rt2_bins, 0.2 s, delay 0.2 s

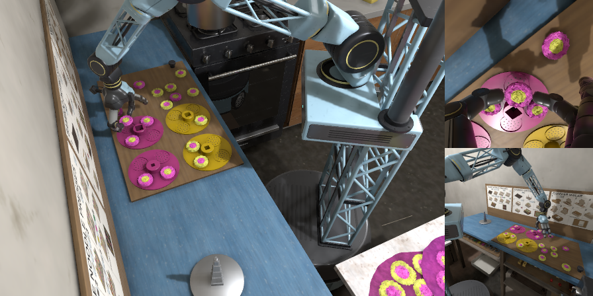R 812 41 50, -1 -4 -100, -14 -99 4, 48, tips 0 -37 160, 30 113 166, 0 34 160, -30 114 166. Base. Camera 294 915 947, 11 -66 -75, -99 -15 -1

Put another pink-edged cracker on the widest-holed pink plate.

0 128 129 120 128 128 128 181 128 128 128 128 128 128 128 128 128 128 128 128 128 128 128
